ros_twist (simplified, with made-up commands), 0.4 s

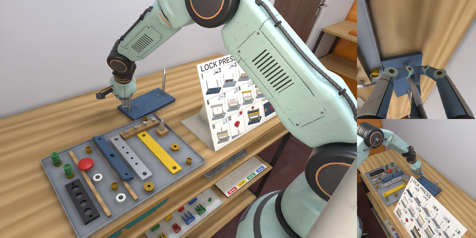R 657 97 68, 39 -15 -91, 84 -35 42, 0, tips 0 -4 142, 2 6 144, -10 5 146. Base. Camera -29 428 612, 57 -52 -64, -61 -79 9

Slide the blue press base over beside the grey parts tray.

twist: {linear: {x: 0.000, y: 0.000, z: 0.000}, angular: {x: 0.00, y: 0.00, z: 0.00}}
gripper: {position: 0.000}
thumb: {thumb_x: 0.000, thumb_y: -0.033, thumb_z: 0.017}
index: {index_x: 0.041, index_y: 0.027, index_z: 0.033}
middle: {middle_x: -0.042, middle_y: 0.024, middle_z: 0.032}
cmd_vel: {linear: {x: 0.000, y: 0.000}, angular: {z: 0.000}}
